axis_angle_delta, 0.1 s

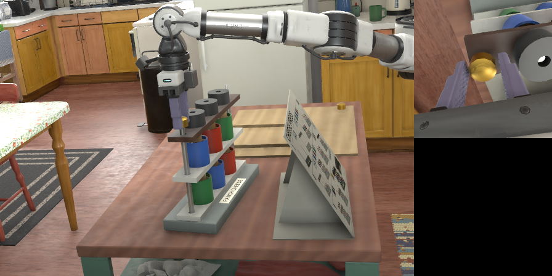R 801 355 1128, 0 0 -100, -7 -100 0, 38. Base. Camera 457 1574 1501, 22 -92 -31, -98 -20 -10

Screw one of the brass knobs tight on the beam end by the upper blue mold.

position: 0.0 0.0 0.0; gripper: 2.6
base: 0.0 0.0 0.0
